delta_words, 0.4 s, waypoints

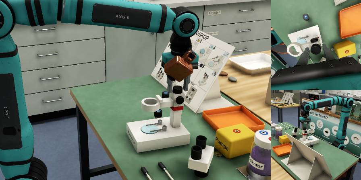R 150 493 1062, -1 100 0, 97 1 23, 45. Camera 685, 1 43 90, 100 -1 0

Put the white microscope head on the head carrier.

R left 10 up 53 near 35 tipnear 7 ccw 7 tipright 2
